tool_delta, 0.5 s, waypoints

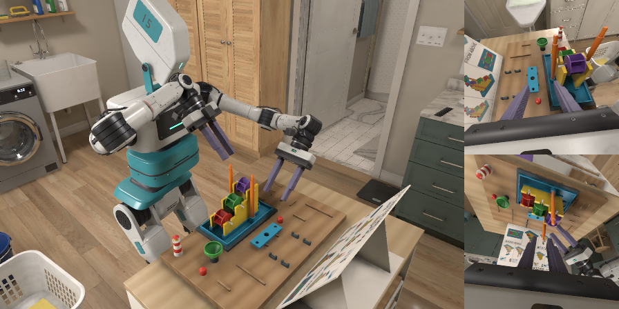R -32 545 933, 54 77 -35, 55 -1 84, 26. L 125 692 916, -49 71 -51, -73 -1 69, 62. Camera 832, -2 51 86, 100 3 0

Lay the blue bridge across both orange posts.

R440370481500500500500 L517461584501500500500
